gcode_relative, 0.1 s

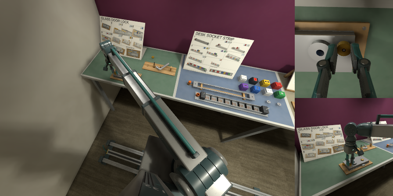R 571 632 945, 0 0 -100, -6 100 0, 22. Camera 19 189 1642, 48 14 -86, 29 -96 0

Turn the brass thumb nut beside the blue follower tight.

G91 G1 X0.0 Y0.0 Z0.0 A0.0 B0.0 C-11.9 S0.4
